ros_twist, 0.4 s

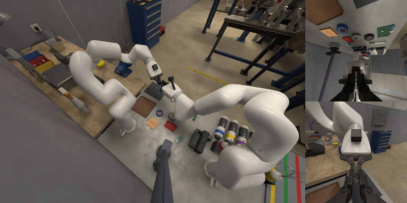R 382 190 245, 52 84 -17, 85 -53 0, 13. L 409 234 222, -45 -73 -52, 86 -51 -2, 3. Camera -98 31 794, 48 24 -84, 45 -89 0

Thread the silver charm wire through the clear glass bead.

right_twist: {linear: {x: 0.000, y: 0.000, z: 0.000}, angular: {x: 0.00, y: 0.00, z: 0.01}}
right_gripper: {position: 0.030}
left_twist: {linear: {x: 0.000, y: 0.000, z: 0.000}, angular: {x: 0.00, y: 0.00, z: 0.00}}
left_gripper: {position: 0.000}
